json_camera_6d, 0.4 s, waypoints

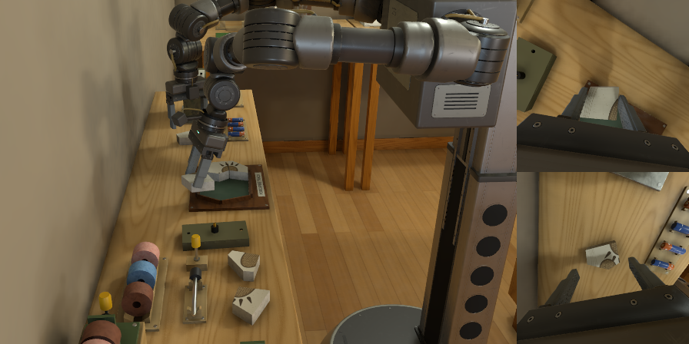R -200 -147 1635, 0 90 44, 83 -24 50, 89. L -147 11 1305, -32 90 29, -37 -40 84, 54. Camera 646, 0 -90 -43
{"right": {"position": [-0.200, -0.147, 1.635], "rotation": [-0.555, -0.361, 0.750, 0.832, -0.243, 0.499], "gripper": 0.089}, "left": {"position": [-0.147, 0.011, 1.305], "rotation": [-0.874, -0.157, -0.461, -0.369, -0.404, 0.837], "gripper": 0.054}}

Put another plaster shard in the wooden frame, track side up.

{"right": {"position": [-0.200, -0.148, 1.635], "rotation": [-0.555, -0.361, 0.750, 0.832, -0.243, 0.499], "gripper": 0.089}, "left": {"position": [-0.114, 0.007, 1.311], "rotation": [-0.625, 0.002, -0.781, -0.748, -0.285, 0.599], "gripper": 0.045}}
